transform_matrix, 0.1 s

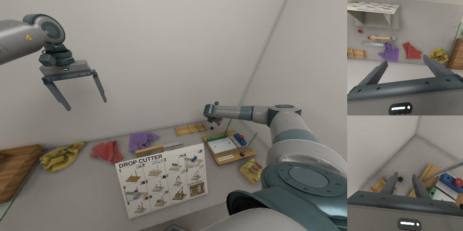R 584 -664 915, 17 -58 -79, -96 -28 0, 51. L 683 99 1285, 0 0 -100, 0 100 0, 128. Base. Camera 132 -42 1570, 68 -35 -65, -46 -89 0
right matrix: 0.228 -0.959 0.169 0.584 -0.760 -0.284 -0.585 -0.664 0.609 0.005 -0.793 0.915; gripper: 0.051
left matrix: -1.000 -0.001 -0.002 0.683 -0.001 1.000 0.002 0.099 0.002 0.002 -1.000 1.285; gripper: 0.128
base: 0.000 0.000 0.000

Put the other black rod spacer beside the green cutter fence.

right matrix: 0.244 -0.951 0.190 0.604 -0.751 -0.310 -0.583 -0.668 0.613 0.000 -0.790 0.909
left matrix: -1.000 0.000 -0.001 0.683 0.000 1.000 0.002 0.099 0.001 0.002 -1.000 1.285
